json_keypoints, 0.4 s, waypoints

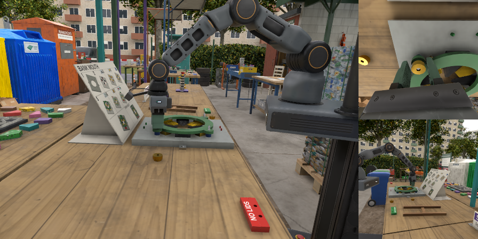R 548 263 67, 0 0 -100, 48 -88 0, 38. Base. Camera 222 1007 302, 30 -92 -26, -95 -32 3
{"arm": {"points": [547.6, 262.2, 187.1, 534.3, 288.1, 67.1, 562.0, 237.2, 67.1]}, "base": [0.0, 0.0, 0.000]}

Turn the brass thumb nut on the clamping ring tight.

{"arm": {"points": [547.1, 262.0, 187.3, 519.2, 266.3, 67.1, 576.6, 257.8, 67.5]}}
